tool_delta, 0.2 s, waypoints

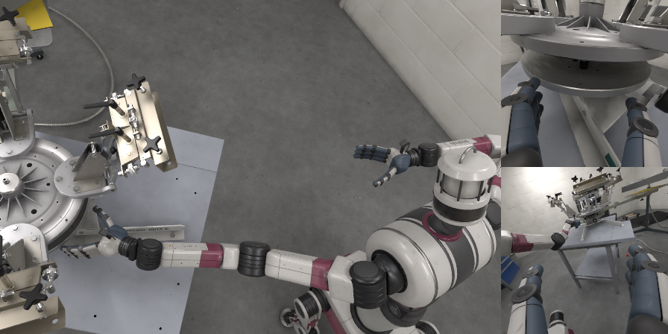R 612 1061 631, -96 14 -23, -20 23 95, 126, tips 0 -75 145, 23 74 147, 0 74 147, -23 74 147. L -305 1181 383, -90 26 35, 36 0 93, 126, tips 0 75 145, 23 -74 147, 0 -74 147, -23 -74 147. Camera 2042, 16 86 48, 98 -18 0

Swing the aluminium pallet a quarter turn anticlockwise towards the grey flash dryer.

R500500500 L497502478499497500500t500500500m500500500
